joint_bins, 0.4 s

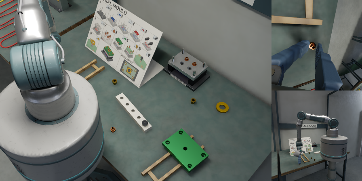R joints -59 72 106 69 20 -84, 182 414 27, -33 9 -94, -91 24 34, 24. Torso joints 438. Base. Camera -175 -593 1156, 43 44 -79, 71 -70 0

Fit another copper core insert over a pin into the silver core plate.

128 131 125 124 129 131 67 128 128 128 128
